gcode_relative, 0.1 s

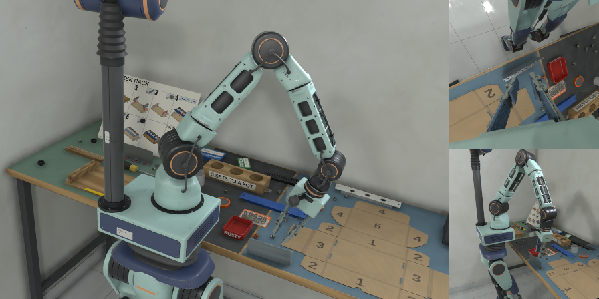R 192 -281 109, 2 35 -94, 11 93 35, 30. Base. Camera -979 -529 962, 83 33 -45, 41 -91 9

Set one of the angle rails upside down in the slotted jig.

G91 G1 X-0.4 Y1.3 Z-0.4 A2.1 B-1.8 C4.7 S30.0
